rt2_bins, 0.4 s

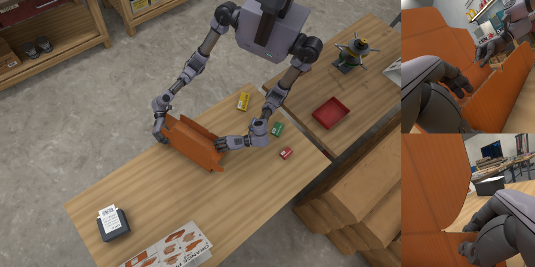R 646 -207 863, 26 82 -51, 95 -14 26, 0, tips 15 40 123, 21 52 126, 5 50 125, -11 48 122, -28 47 109. L 509 49 865, 22 -52 -83, -54 64 -54, 60, tips 15 -9 125, 24 -84 126, 5 -85 125, -14 -85 121, -36 -85 109. Base. Camera 1096 181 2190, -40 -18 -90, -50 87 5

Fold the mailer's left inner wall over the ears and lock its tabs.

0 128 128 128 128 128 128 255 128 128 128 128 128 128 128 128 128 128 128 128 128 128 128 128 128 128 128 128 128 40 126 147 126 128 128 128 128 128 128 128 128 128 128 128 128 128 128 128
